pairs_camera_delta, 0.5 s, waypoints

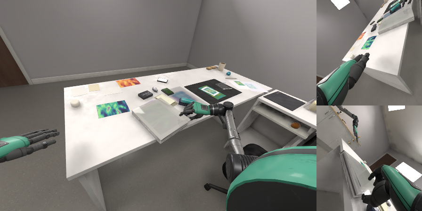R 151 65 692, -67 43 60, -74 -47 -49, 28, tips 15 17 124, 15 76 125, 6 43 74, -10 40 66, -21 39 60. L -395 178 383, -9 73 67, -18 65 -74, 30, tips 56 -104 74, 27 -143 97, 5 -154 102, -17 -145 97, -40 -121 87. Camera 498, 10 -80 -60

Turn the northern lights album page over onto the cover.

R: position x=-8 y=-49 z=-55 rotation rx=-2.1 ry=-3.3 rz=+0.4 grip=-1 thumb thumb_x=+1 thumb_y=+1 thumb_z=+0 index index_x=+0 index_y=+0 index_z=+0 middle middle_x=+0 middle_y=+0 middle_z=+0 ring ring_x=+0 ring_y=+0 ring_z=+0 little little_x=+0 little_y=+0 little_z=+0 | L: position x=+0 y=+0 z=+0 rotation rx=+0.0 ry=+0.3 rz=-0.4 grip=+1 thumb thumb_x=+0 thumb_y=+0 thumb_z=+0 index index_x=+0 index_y=+0 index_z=-1 middle middle_x=+0 middle_y=+1 middle_z=-1 ring ring_x=+0 ring_y=+0 ring_z=+0 little little_x=+0 little_y=-2 little_z=-3
